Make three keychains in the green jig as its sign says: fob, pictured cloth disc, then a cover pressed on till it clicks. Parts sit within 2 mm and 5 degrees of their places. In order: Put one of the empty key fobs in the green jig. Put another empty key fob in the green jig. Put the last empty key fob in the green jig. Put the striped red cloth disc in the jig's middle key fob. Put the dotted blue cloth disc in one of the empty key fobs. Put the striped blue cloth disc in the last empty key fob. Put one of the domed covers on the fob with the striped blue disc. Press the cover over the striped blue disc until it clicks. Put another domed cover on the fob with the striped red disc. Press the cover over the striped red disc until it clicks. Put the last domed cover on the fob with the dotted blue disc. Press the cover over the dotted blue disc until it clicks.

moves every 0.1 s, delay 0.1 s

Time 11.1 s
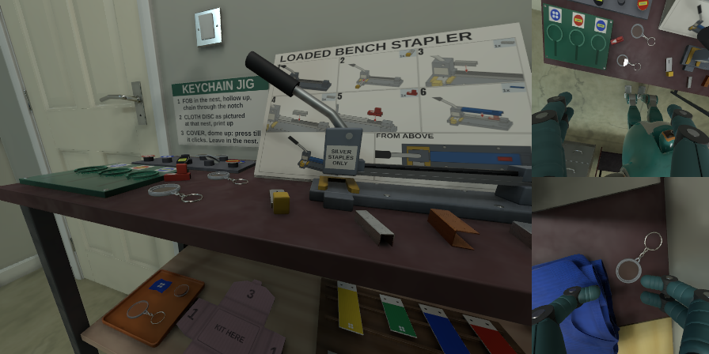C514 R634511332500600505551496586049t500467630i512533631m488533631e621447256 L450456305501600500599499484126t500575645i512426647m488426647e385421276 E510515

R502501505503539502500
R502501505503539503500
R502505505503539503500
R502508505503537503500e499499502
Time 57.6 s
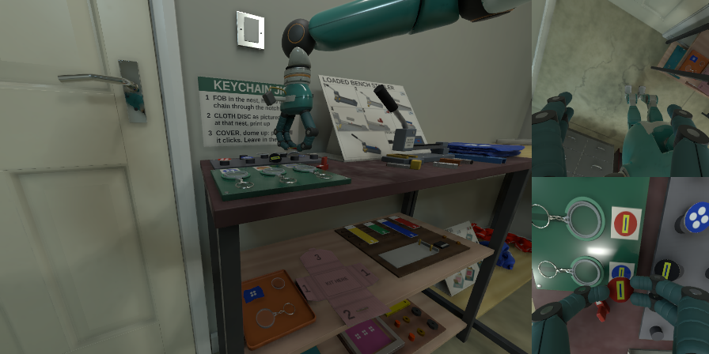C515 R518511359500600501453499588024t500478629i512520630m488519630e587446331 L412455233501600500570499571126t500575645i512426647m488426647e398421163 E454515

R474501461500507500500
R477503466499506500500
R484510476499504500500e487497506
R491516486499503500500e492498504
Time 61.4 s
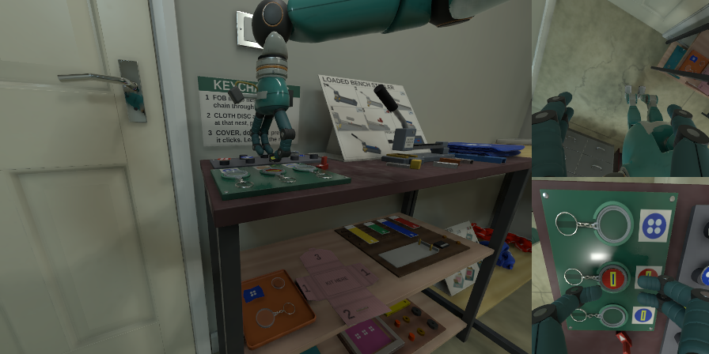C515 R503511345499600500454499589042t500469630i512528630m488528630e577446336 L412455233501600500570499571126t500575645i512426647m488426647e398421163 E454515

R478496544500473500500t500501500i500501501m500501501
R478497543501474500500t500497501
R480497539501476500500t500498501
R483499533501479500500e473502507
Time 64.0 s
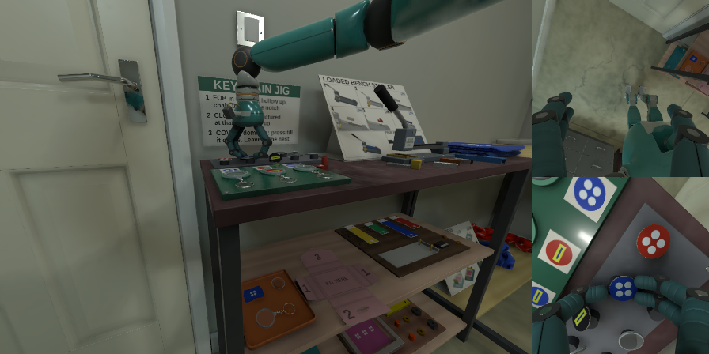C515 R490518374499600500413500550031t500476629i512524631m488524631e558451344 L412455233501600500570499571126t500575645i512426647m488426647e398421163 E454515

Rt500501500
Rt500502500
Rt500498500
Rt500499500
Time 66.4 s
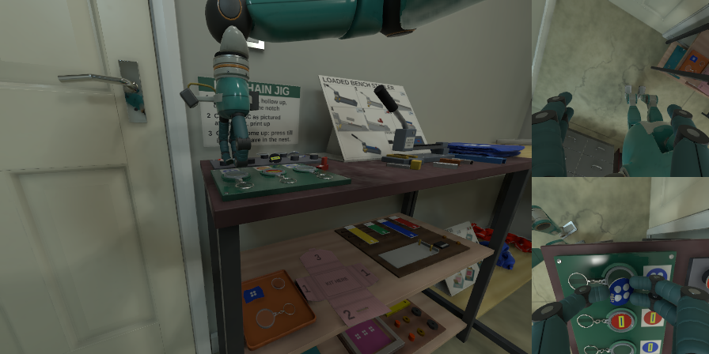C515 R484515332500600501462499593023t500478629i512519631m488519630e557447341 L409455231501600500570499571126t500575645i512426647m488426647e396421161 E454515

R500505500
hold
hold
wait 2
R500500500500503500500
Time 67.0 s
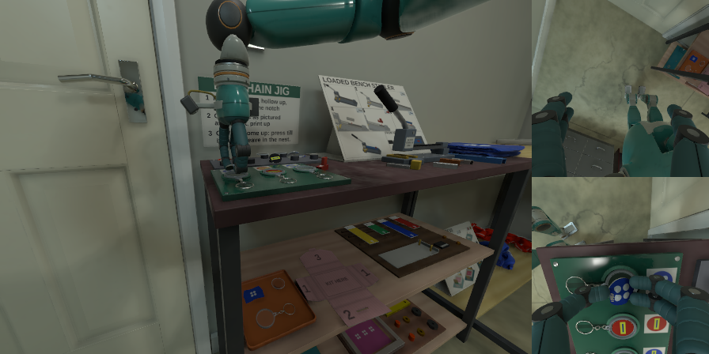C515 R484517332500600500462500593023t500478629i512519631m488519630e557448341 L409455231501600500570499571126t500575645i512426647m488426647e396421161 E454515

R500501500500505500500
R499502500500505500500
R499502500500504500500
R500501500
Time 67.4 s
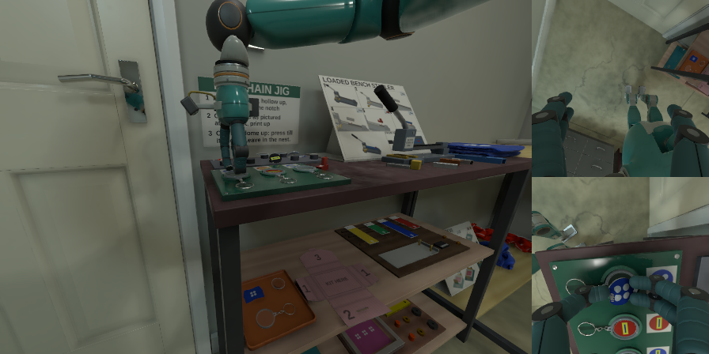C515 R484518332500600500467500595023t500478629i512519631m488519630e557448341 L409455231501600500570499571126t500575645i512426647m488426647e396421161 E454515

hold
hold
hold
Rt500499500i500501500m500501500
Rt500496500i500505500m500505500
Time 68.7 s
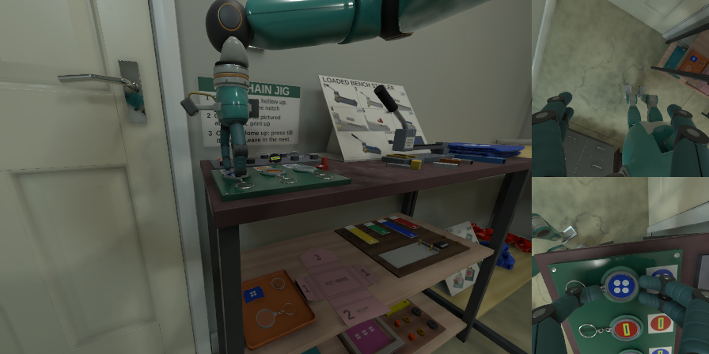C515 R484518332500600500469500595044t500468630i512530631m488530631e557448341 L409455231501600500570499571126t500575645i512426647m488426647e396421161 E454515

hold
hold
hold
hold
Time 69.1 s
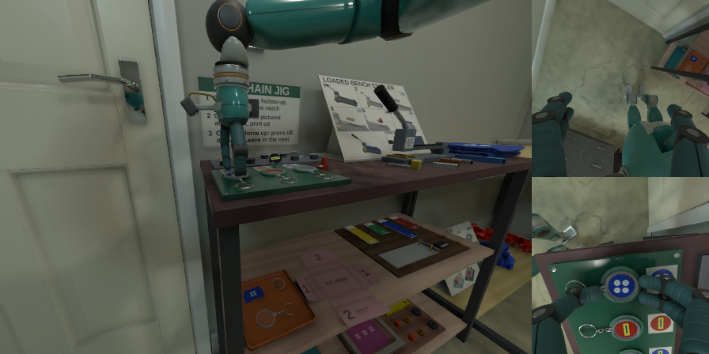C515 R484518332500600500469500595044t500469629i512530631m488530631e557448341 L409455231501600500570499571126t500575645i512426647m488426647e396421161 E454515

R500497502500501500500
R499494505500503500500
R498496512500508500500
R498500517500511500500
R499505515500509500500e498500500
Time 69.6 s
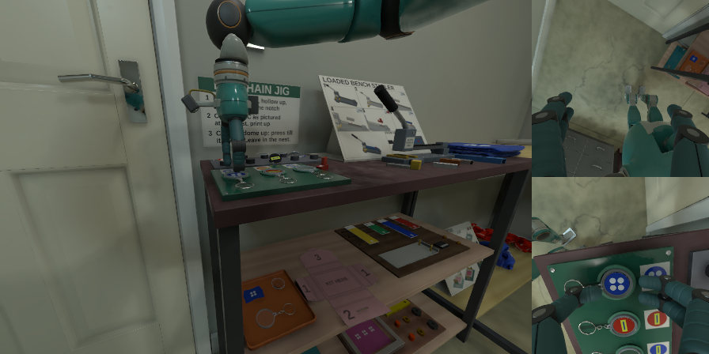C515 R483516334499600500475500597044t500469629i512530631m488530631e557448341 L409455231501600500570499571126t500575645i512426647m488426647e396421161 E454515

R499507509500505500500e498499500
R499506503
R500505501
R501504500
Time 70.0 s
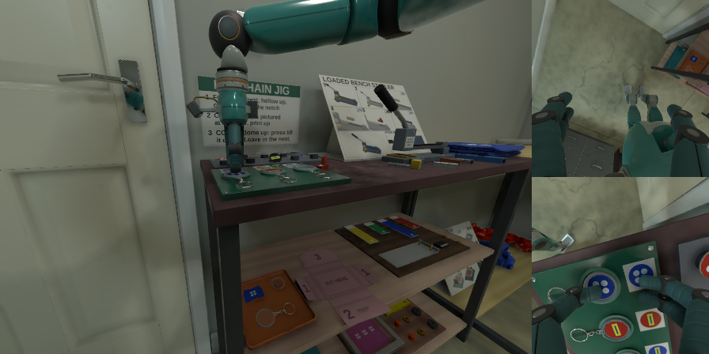C515 R486518341499600500484500599044t500469629i512530631m488530631e560448342 L412455233501600500570499571126t500575645i512426647m488426647e398421163 E454515

R500502500
hold
hold
R499501500500497500500
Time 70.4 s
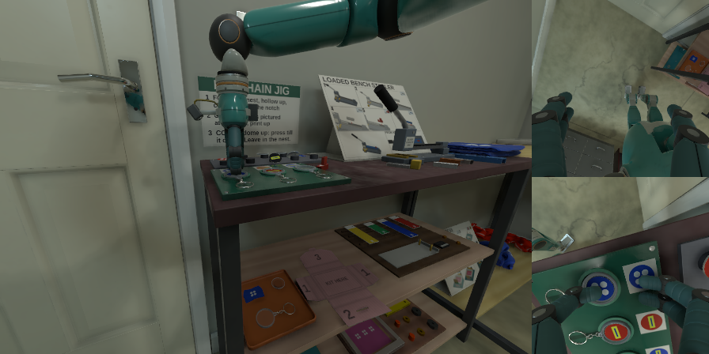C515 R486519341499600500484500599044t500469629i512530631m488530631e560448343 L412455233501600500570499571126t500575645i512426647m488426647e398421163 E454515

R499501499500494500500
R498501499501493500500t500499501
R498500499501492500500
R498500499500491500500
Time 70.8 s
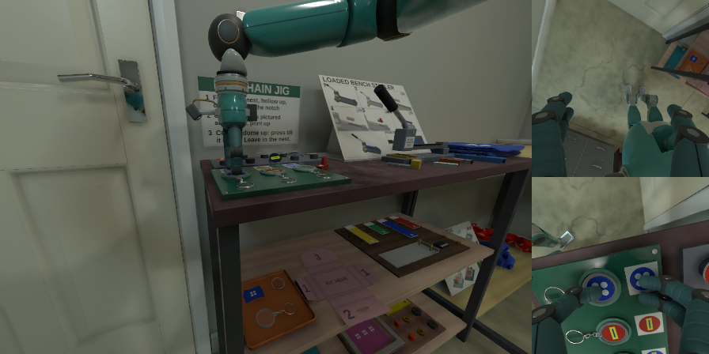C515 R485519340499600500477500597044t500469629i512530631m488530631e559448343 L412455233501600500570499571126t500575645i512426647m488426647e398421163 E454515

R498501500500491500500
R498501500500491500500
R498501499500491500500
R498501499500492500500
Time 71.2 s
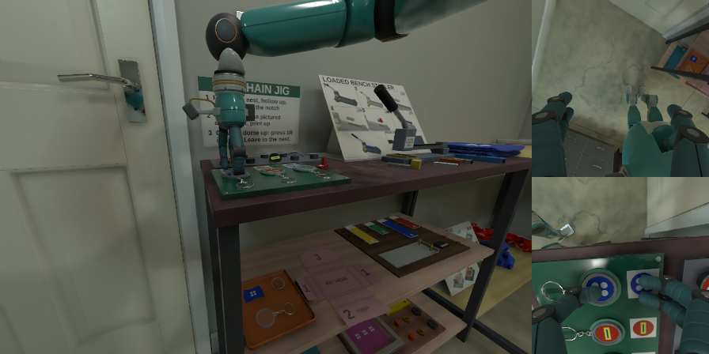C515 R485519340499600500464500593044t500469629i512530631m488530631e558448343 L412455233501600500570499571126t500575645i512426647m488426647e398421163 E454515

R498501500501494500500t500499501
R499501500
R500501500500499500500
hold
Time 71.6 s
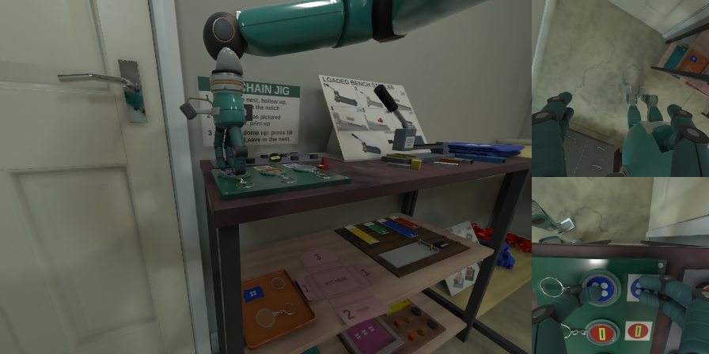C515 R484519340500600501456499590044t500468629i512530631m488530631e558449343 L412455233501600500570499571126t500575645i512426647m488426647e398421163 E454515

hold
R500498500
R500496500
R502494497
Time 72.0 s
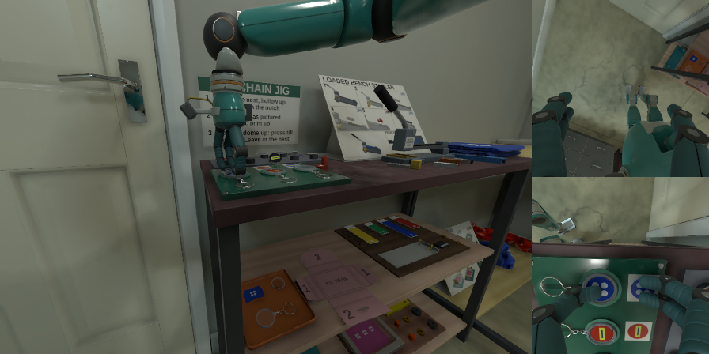C515 R484519340500600500456500590045t500468630i512530631m488530631e558449343 L412455233501600500570499571126t500575645i512426647m488426647e398421163 E454515

R504494493t500501500
R505495490
R506496488
R505497490
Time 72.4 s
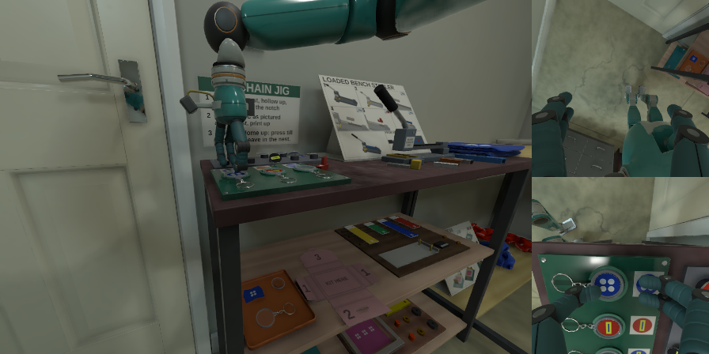C515 R485517337500600500456499590045t500468630i512530631m488530631e559448343 L412455233501600500570499571126t500575645i512426647m488426647e398421163 E454515

R504498494
R502499497
hold
hold
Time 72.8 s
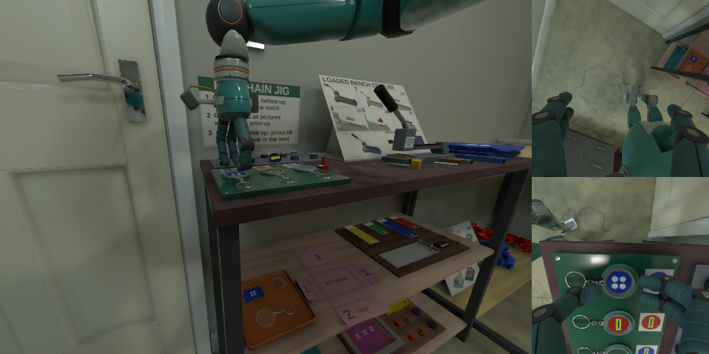C515 R487516334500600500456499590044t500469630i512530631m488530631e561447342 L412455233501600500570499571126t500575645i512426647m488426647e398421163 E454515

hold
hold
R500500500500494500500t500499500i500502500m500502500
R500500500500486500500
R500500500500476500500e500499500
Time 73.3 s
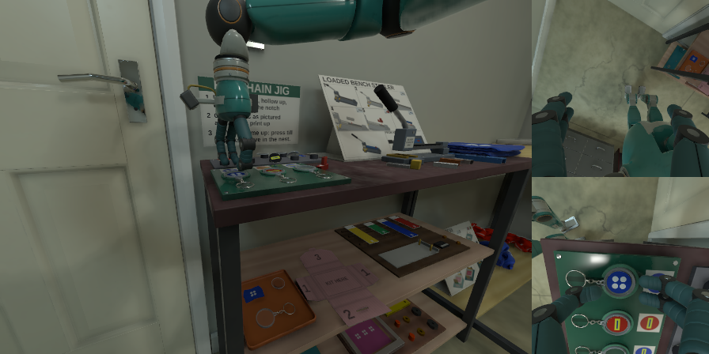C515 R487516334500600500450499587045t500468630i512531631m488531631e561447342 L412455233501600500570499571126t500575645i512426647m488426647e398421163 E454515

R500501500500468500500
R500501500500464500500
R500501500500463500500
R500500500500463500500
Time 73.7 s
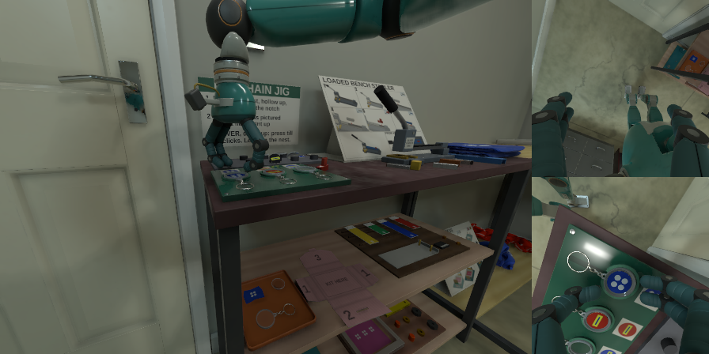C515 R484516332500600500416499554047t500468630i512532631m488532631e557448341 L409456231501600500570499571126t500575645i512426647m488426647e396421161 E454515

R500500500500463500500e499497499
R500500500500463500500
R500500500500463500500
R500500500500466500500
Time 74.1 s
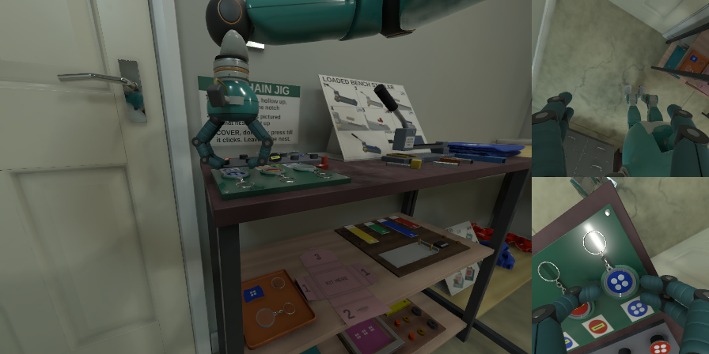C515 R487516334499600500400499503047t500468630i512532631m488532631e561447342 L412455233501600500570499571126t500575645i512426647m488426647e398421163 E454515

R500501500500471500500
R500500500500480500500
R500500499500487500500
R500500499500494500500
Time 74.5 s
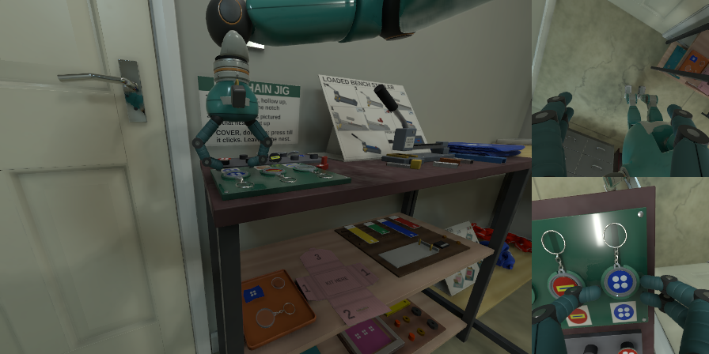C515 R487516334499600500406499466047t500468630i512532631m488532631e561448342 L412455233501600500570499571126t500575645i512426647m488426647e398421163 E454515

hold
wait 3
R500503501
R500506501
R500507500
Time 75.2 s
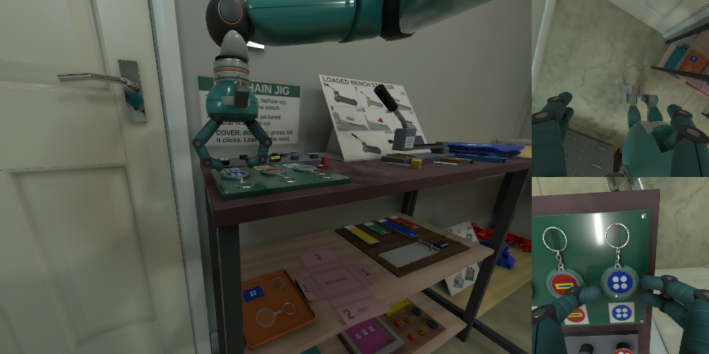C515 R487516334499600500407499463047t500468630i512532631m488532631e561448342 L412455233501600500570499571126t500575645i512426647m488426647e398421163 E454515

R500505500
R500503500
hold
hold
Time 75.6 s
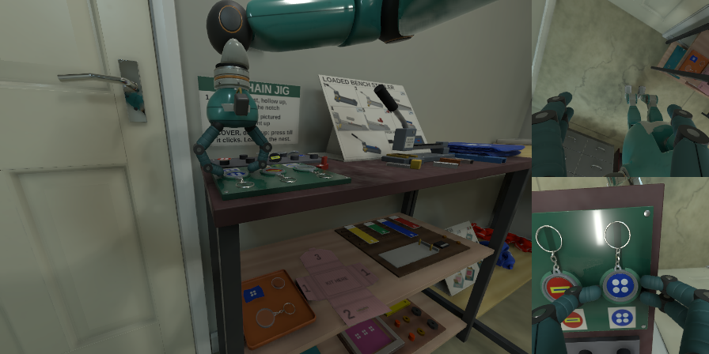C515 R487519334499600500407500463047t500468630i512532631m488532631e561449343 L412455233501600500570499571126t500575645i512426647m488426647e398421163 E454515

hold
Rt500504500i500495500m500495500
hold
Ri500495500m500495500
Rt500501499i500499500m500499500
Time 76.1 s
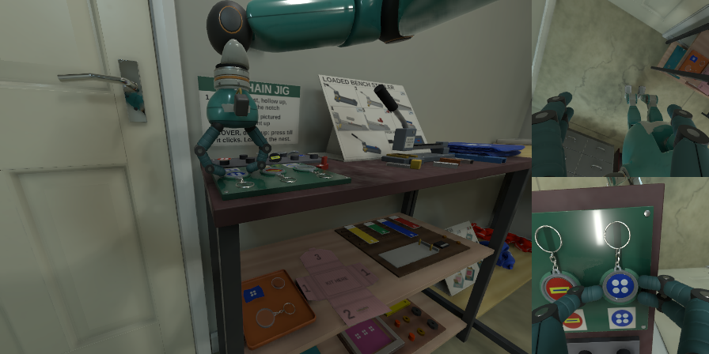C515 R487519334499600500407500463040t500471630i512528631m488528631e561449343 L412455233501600500570499571126t500575645i512426647m488426647e398421163 E454515

Rt500504498i500498499m500498499
Rt500503500i500498500m500498500
Rt500502499i500497499m500498499
Rt500505498i500494498m500495498
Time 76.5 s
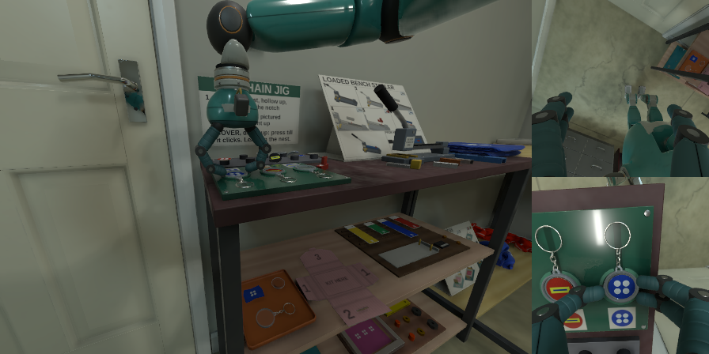C515 R487519334499600500407500463037t500472630i512527631m488527630e561449343 L412455233501600500570499571126t500575645i512426647m488426647e398421163 E454515

Rt500508496i500492497m500493497
Rm500493498
hold
Rt500508497
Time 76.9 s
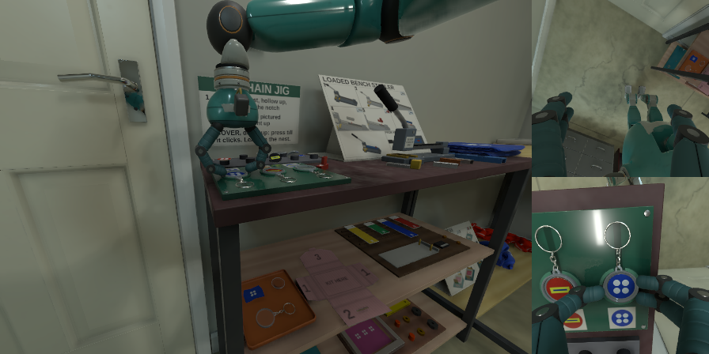C515 R487519334499600500407500463037t500472629i512527631m488526630e561449343 L412455233501600500570499571126t500575645i512426647m488426647e398421163 E454515

Rt500506497i500494498m500495498
Rt500505498i500495499m500496499
hold
hold
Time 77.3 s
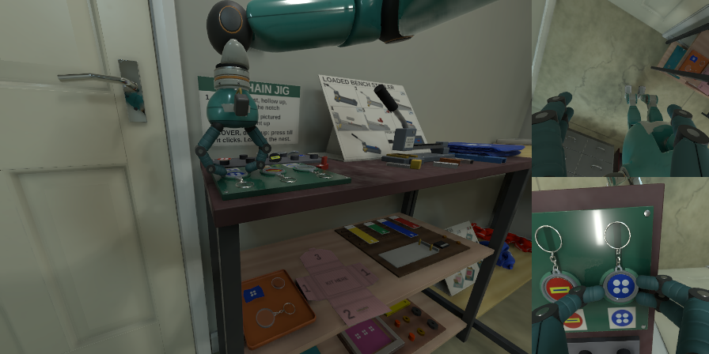C515 R487519334499600500407500463037t500472630i512527631m488526630e561449343 L412455233501600500570499571126t500575645i512426647m488426647e398421163 E454515

R500500500500501500500t500504498
R500500500500503500500
R500500500500503500500
Ri500496498m500497499
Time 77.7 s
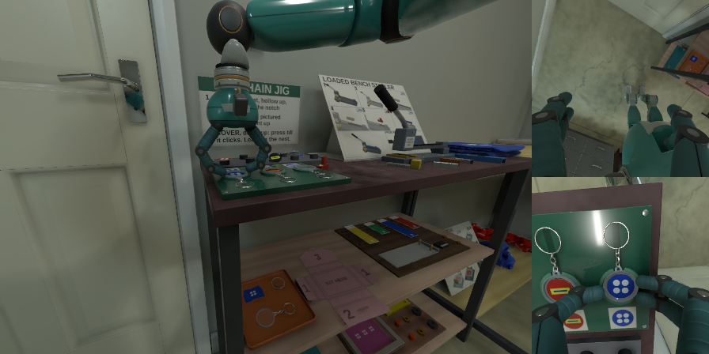C515 R487519334499600500406499466037t500472630i512526631m488526630e561449343 L412455233501600500570499571126t500575645i512426647m488426647e398421163 E454515

hold
hold
Ri500496499
hold
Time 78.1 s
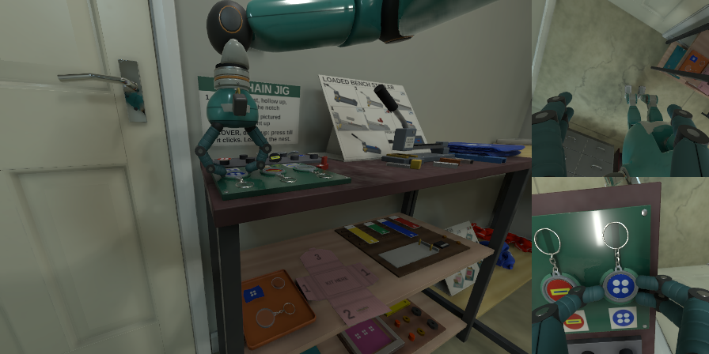C515 R487519334499600500406499466037t500472630i512526631m488526630e561449343 L412455233501600500570499571126t500575645i512426647m488426647e398421163 E454515

hold
R500500500500502500500
R500500500500504500500
hold
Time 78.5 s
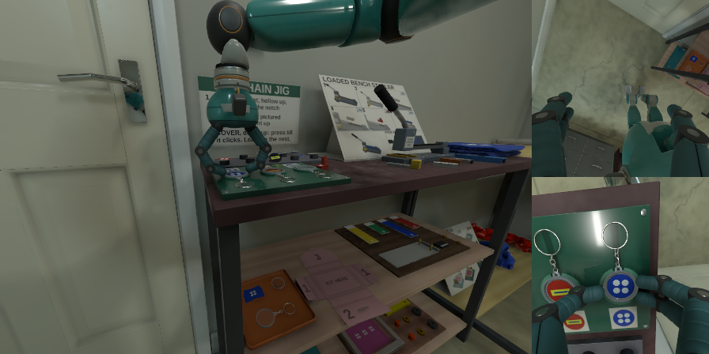C515 R487519334499600500405499468037t500472630i512526631m488526630e561449343 L412455233501600500570499571126t500575645i512426647m488426647e398421163 E454515

hold
hold
Rt500502499i500498499m500499499
Rt500499500i500499500m500499500
Rt500498500i500502500m500502500
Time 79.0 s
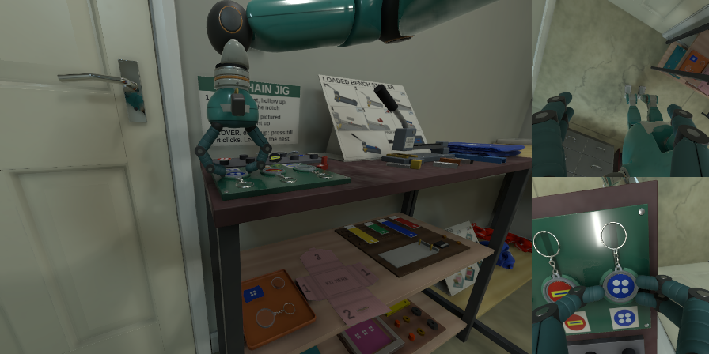C515 R487519334499600500405499469037t500472630i512526631m488526630e561449343 L412455233501600500570499571126t500575645i512426647m488426647e398421163 E454515

Rt500497500i500503500m500503500
Rt500497500i500504500m500505500
hold
Rm500502500
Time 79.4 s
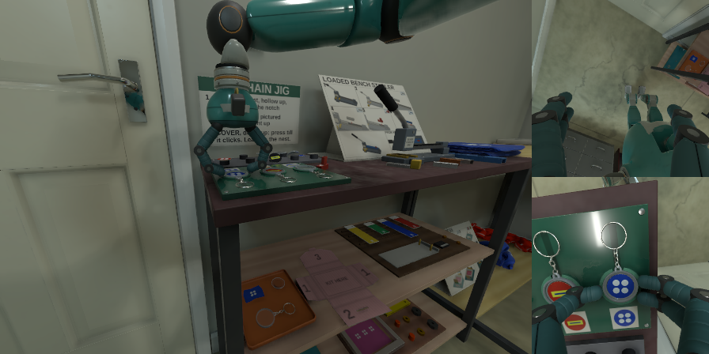C515 R487519334499600500405499469043t500469629i512529631m488529630e561449343 L412455233501600500570499571126t500575645i512426647m488426647e398421163 E454515

hold
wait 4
R499498500500501500500
R498493500
R493492499500504500500
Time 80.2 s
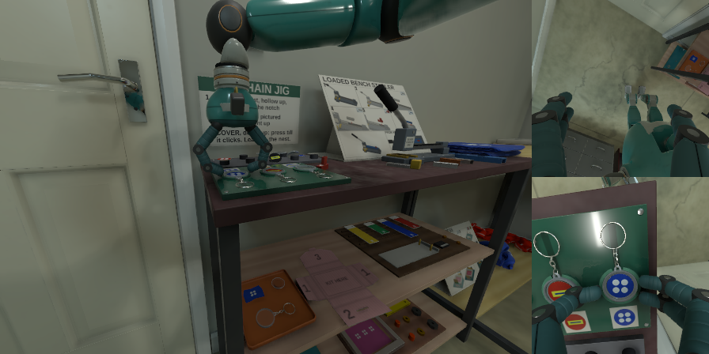C515 R487518334499600500405499470045t500468629i512530631m488530630e560449343 L412455233501600500570499571126t500575645i512426647m488426647e398421163 E454515

R485496498500510500500
R483501498500511500500
R488505498500508500500
R495507499500504500500
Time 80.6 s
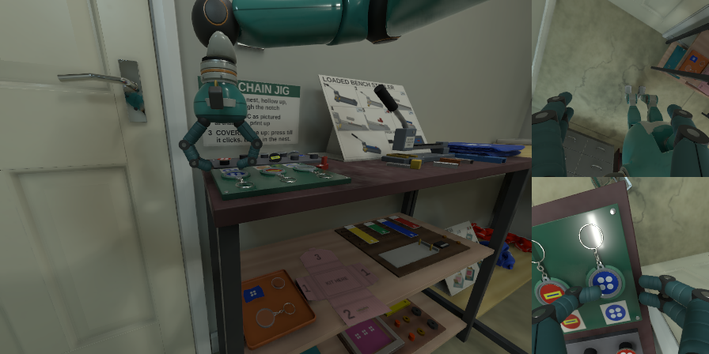C515 R481517333499600500402499482045t500468629i512530631m488530630e556449344 L412455233501600500570499571126t500575645i512426647m488426647e398421163 E454515

R499507499
R500505500
hold
hold
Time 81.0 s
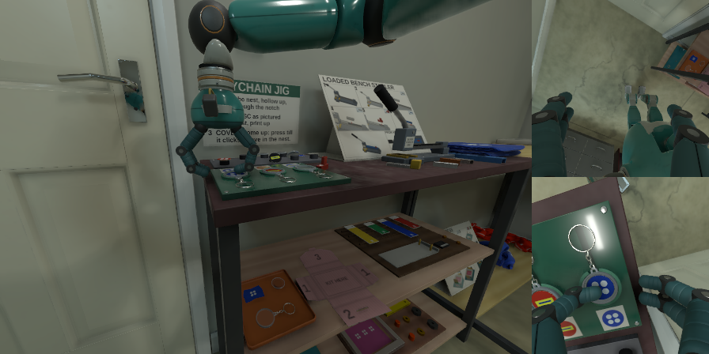C515 R480519333499600500401499484045t500468629i512530631m488530630e554450344 L412455233501600500570499571126t500575645i512426647m488426647e398421163 E454515

hold
R500500499500497500500e498496499
R500500498500494500500
R500500498500492500500
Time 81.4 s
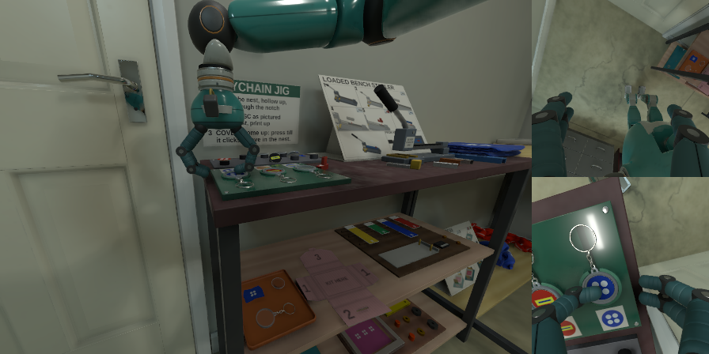C515 R481519333500600500402500481045t500468629i512530631m488530630e554450344 L412455233501600500570499571126t500575645i512426647m488426647e398421163 E454515

R500501498500492500500
R500501498500491500500
R500501498500491500500
R501500498500491500500
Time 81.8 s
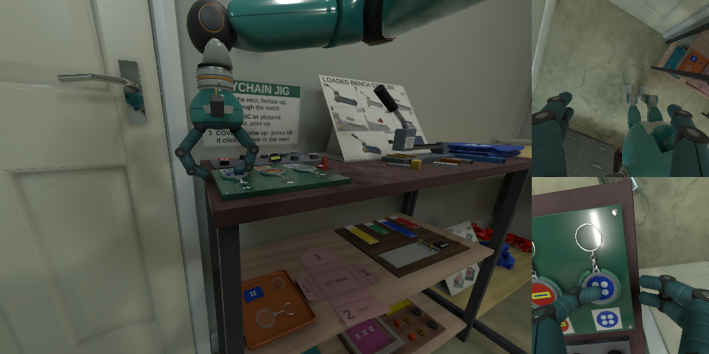C515 R481519332500600501405500469044t500469629i512530631m488530630e553450344 L412455233501600500570499571126t500575645i512426647m488426647e398421163 E454515

R501500498500491501500
R501500499500492501500t500500501
R500500499500494500500
hold
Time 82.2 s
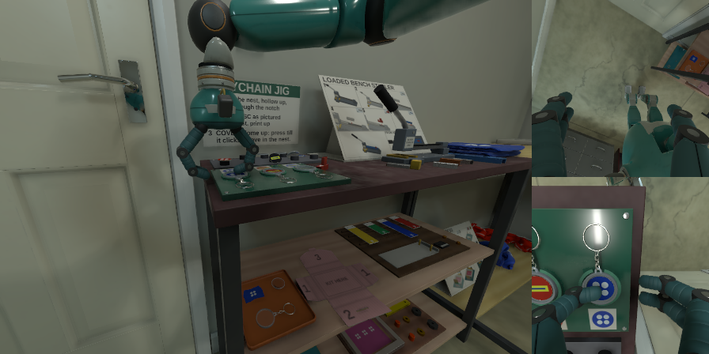C515 R481519331499600501410500457044t500469629i512530631m488530630e554450344 L412455233501600500570499571126t500575645i512426647m488426647e398421163 E454515

R500501499500499500500
R500501500
hold
hold
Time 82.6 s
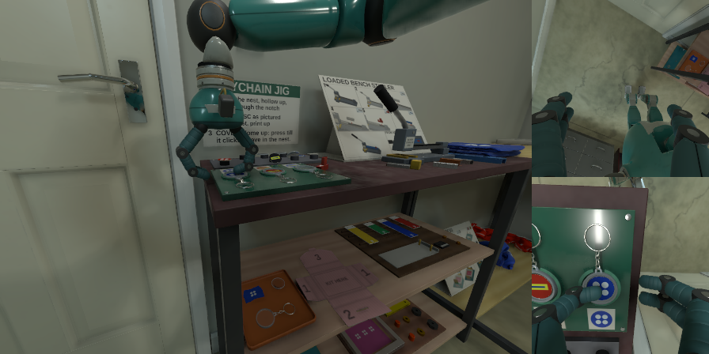C515 R481519331499600501410500456044t500469630i512530631m488530630e554450344 L412455233501600500570499571126t500575645i512426647m488426647e398421163 E454515

R500498500
R501495500t500499500
R504494502
R508495504
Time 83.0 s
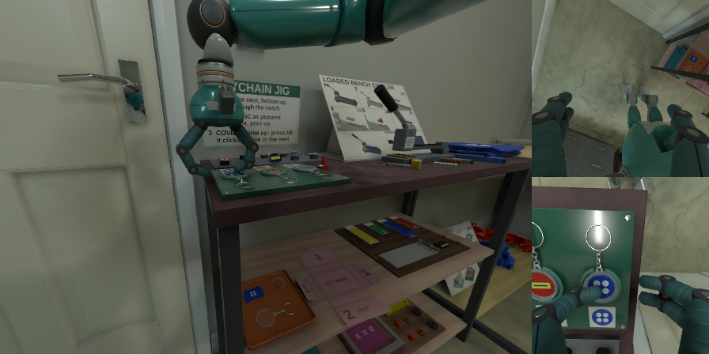C515 R481518331499600501410500456045t500468630i512530631m488530630e554450344 L412455233501600500570499571126t500575645i512426647m488426647e398421163 E454515

R511495506
R512496506
R510497505
R507498504
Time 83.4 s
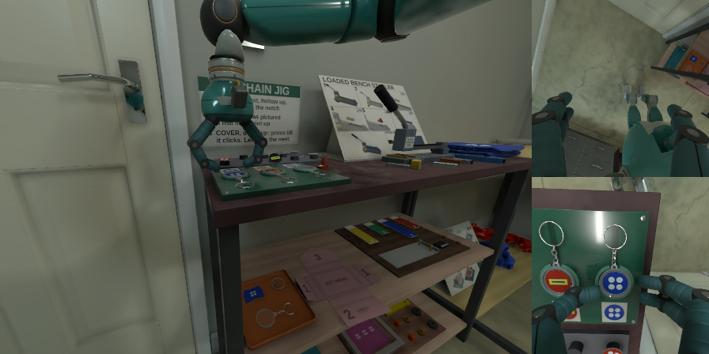C515 R486516333499600501410500456045t500468630i512530631m488530630e559449343 L412455233501600500570499571126t500575645i512426647m488426647e398421163 E454515

R504499502
hold
hold
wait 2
R499494500t500503500i500499500m500499500
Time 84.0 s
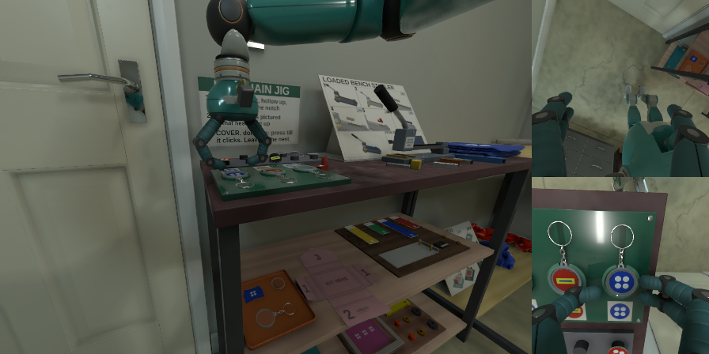C515 R487516334499600501410500456045t500468630i512530631m488530630e561448342 L412455233501600500570499571126t500575645i512426647m488426647e398421163 E454515

R500488501500501500500t500505499i500497499m500497499
R506483509500507500500t500503500i500499500m500499500
R512482519500514500500t500503499i500497499m500498499
R519488531500523500500t500499500i500499500m500499500
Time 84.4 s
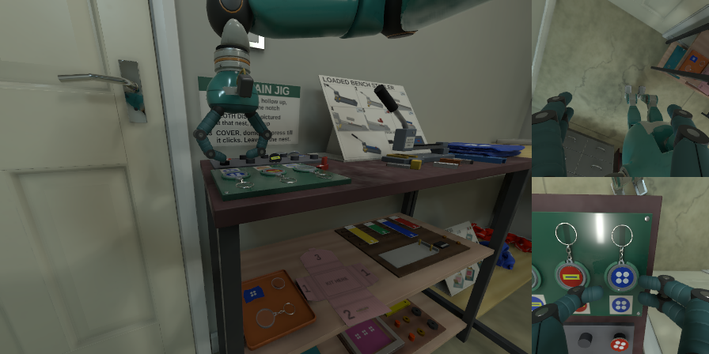C515 R488511335499600501409500459040t500472629i512529630m488529630e563447342 L412455233501600500570499571126t500575645i512426647m488426647e398421163 E454515

R524496540500531500500
R527501544500534500500m500500501
R528501545500534500500
R527501545500534500500e514498494
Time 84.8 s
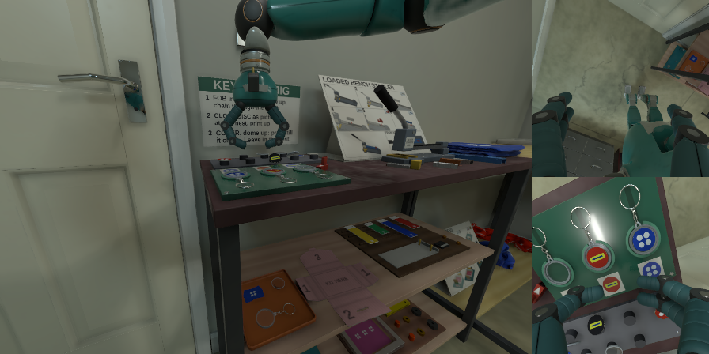C515 R498508351499600500400499500040t500471629i512528630m488528630e572447339 L412455233501600500570499571126t500575645i512426647m488426647e398421163 E454515

R527501544500534500500
R527500544500534500500
R528501544500534499500
R527500545501534499500
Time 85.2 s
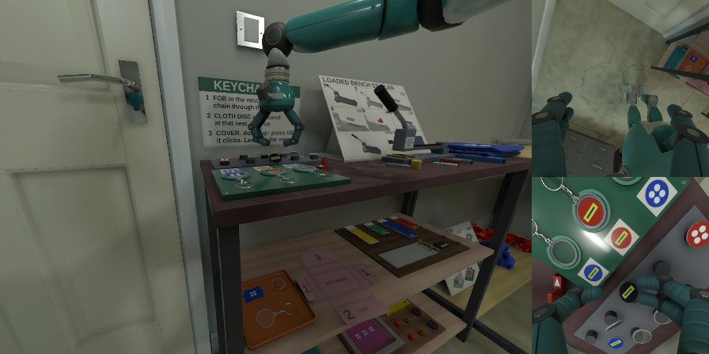C515 R509509370499600499413499549040t500471629i512528630m488528631e577447337 L412455233501600501570499571126t500575645i512426647m488426647e398421163 E454515

R527500544501534500500
R526500543501533500500
R526501542501532500500
R522503537501529499500
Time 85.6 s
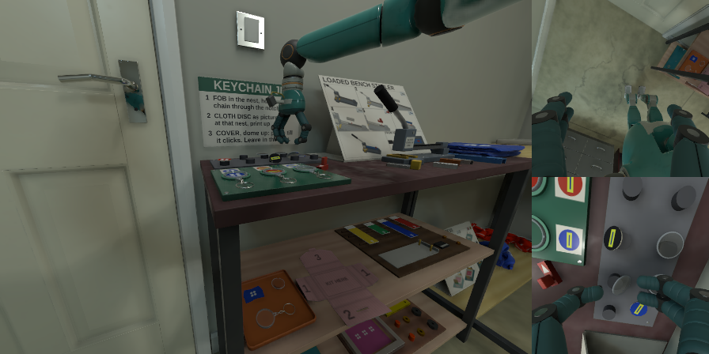C515 R521509389499600500448500585040t500471629i512528630m488528631e576449338 L412455233501600501570499571126t500575645i512426647m488426647e398421163 E454515

R519505532500525499500e486503505
R514509523500518500500e488503505
R509512516501512500500e493505503
R505512508501506500500e497504502
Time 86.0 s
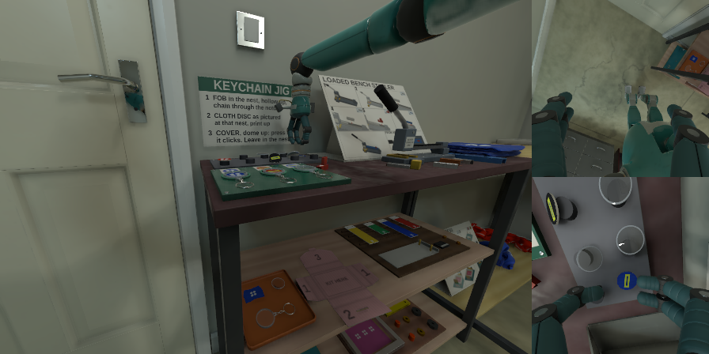C515 R529511403499600499482501598040t500471629i512528630m488528631e570450340 L412455233501600500570499571126t500575645i512426647m488426647e398421163 E454515

R502509503
R500505500
hold
hold
